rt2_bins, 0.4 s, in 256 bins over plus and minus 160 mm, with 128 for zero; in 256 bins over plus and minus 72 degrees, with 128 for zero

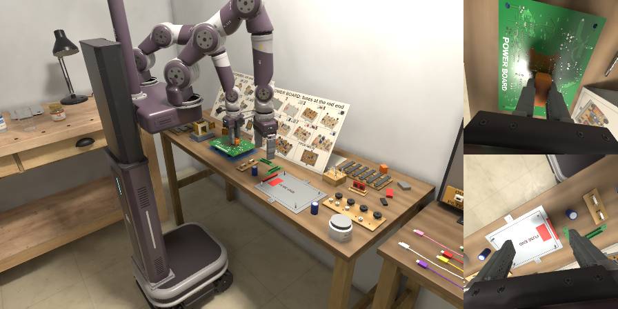R 240 -417 159, -1 0 -100, 30 95 0, 94. L 338 -99 59, -1 0 -100, 100 4 -1, 23. Base. Camera -437 -1160 678, 51 72 -47, 80 -60 -5

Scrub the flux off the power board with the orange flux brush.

0 129 128 128 128 128 128 0 116 127 128 128 128 128 255 128 128 128
